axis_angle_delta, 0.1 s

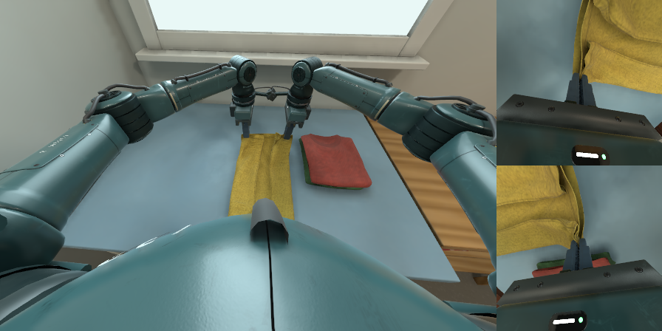R 563 -91 80, -4 6 -100, 100 1 -3, 4. L 560 54 78, -3 -5 -100, -100 0 3, 3. Base. Head 5 52. Camera 104 7 476, 61 5 -79, 9 -100 0

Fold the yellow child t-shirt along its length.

right position: -0.1 0.1 0.2; rotation: 0.34 -0.93 0.15 0.2; gripper: 0.0
left position: -0.1 0.0 0.2; rotation: 0.93 -0.27 0.25 0.3; gripper: 0.0
base: 0.0 0.0 0.0
